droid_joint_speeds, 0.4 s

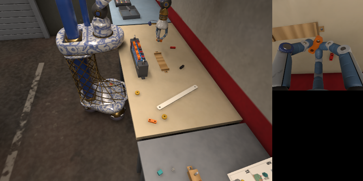R joints 18 28 1 106 -5 47 -66, 479 -148 977, -3 -5 -100, 62 79 -6, 11, tips 0 -20 146, 8 8 144, -7 8 143. Torso joints 586. Base. Camera 72 -1174 1607, 15 64 -75, 98 -19 3

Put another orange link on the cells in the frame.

[0.17, -0.40, -0.37, 0.42, 0.12, 0.08, 0.66, 1.00, 0.000, 0.000, 0.000, 0.000, 0.000, 0.000, 0.000, 0.000, 0.000, 0.000, 0.000, 0.000, 0.000]
